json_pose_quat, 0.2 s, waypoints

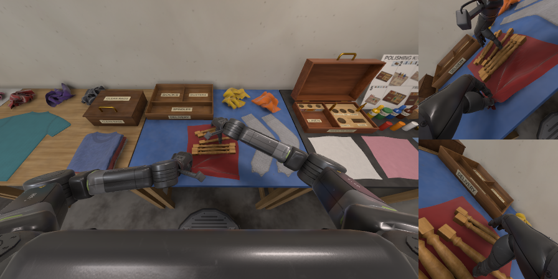R 533 -39 26, 15 5 -99, 93 33 16, 96, tips 15 -12 123, 21 104 125, 4 106 125, -13 107 121, -28 104 103. L 320 96 35, -1 0 -100, -98 18 1, 0, tips 18 -47 125, 21 -61 126, 3 -46 125, -13 -47 122, -27 -49 109. Base. Head 0 54. Camera 67 1 624, 58 0 -82, 0 -100 0
{"right": {"position": [0.533, -0.039, 0.026], "rotation": [0.047, 0.576, 0.814, 0.063], "gripper": 0.096, "thumb": [0.015, -0.012, 0.123], "index": [0.021, 0.104, 0.125], "middle": [0.004, 0.106, 0.125], "ring": [-0.013, 0.107, 0.121], "little": [-0.028, 0.104, 0.103]}, "left": {"position": [0.320, 0.096, 0.035], "rotation": [0.004, 0.639, -0.769, -0.002], "gripper": 0.000, "thumb": [0.018, -0.047, 0.125], "index": [0.021, -0.061, 0.126], "middle": [0.003, -0.046, 0.125], "ring": [-0.013, -0.047, 0.122], "little": [-0.027, -0.049, 0.109]}, "base": [0.000, 0.000, 0.000], "head": [0.000, 0.951]}

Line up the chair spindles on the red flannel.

{"right": {"position": [0.534, -0.038, 0.025], "rotation": [0.043, 0.576, 0.814, 0.060], "index": [0.021, 0.105, 0.124], "middle": [0.004, 0.107, 0.125], "ring": [-0.013, 0.106, 0.122], "little": [-0.028, 0.105, 0.102]}, "left": {"rotation": [0.004, 0.639, -0.769, -0.001], "thumb": [0.017, -0.068, 0.116], "index": [0.020, -0.046, 0.122], "middle": [0.004, -0.042, 0.122], "ring": [-0.013, -0.048, 0.122]}}
